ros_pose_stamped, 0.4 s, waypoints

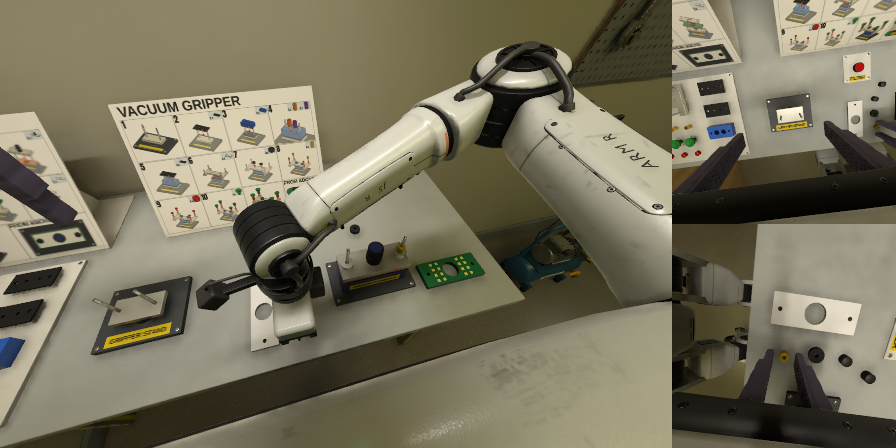R 283 10 847, 0 0 -100, 100 -1 0, 34. L 401 331 1083, 0 0 -100, 0 -100 0, 128. Base. Head -14 51. Camera 144 -19 1287, 61 -15 -78, -24 -97 0
right_pose: {position: {x: 0.2827, y: 0.0104, z: 0.8469}, orientation: {x: -0.710, y: -0.705, z: 0.001, w: 0.000}}
right_gripper: {position: 0.0337}
left_pose: {position: {x: 0.4008, y: 0.3308, z: 1.0832}, orientation: {x: -1.000, y: 0.000, z: 0.000, w: 0.000}}
left_gripper: {position: 0.1280}
base: {forward: 0.0000, left: 0.0000, turn_left: 0.000}
head: {pan: -0.247, tilt: 0.890}

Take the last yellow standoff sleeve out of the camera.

right_pose: {position: {x: 0.2890, y: -0.0088, z: 0.9619}, orientation: {x: -0.709, y: -0.705, z: 0.001, w: 0.000}}
left_pose: {position: {x: 0.4007, y: 0.3307, z: 1.0833}, orientation: {x: -1.000, y: 0.000, z: 0.000, w: 0.000}}
head: {pan: -0.247, tilt: 0.887}
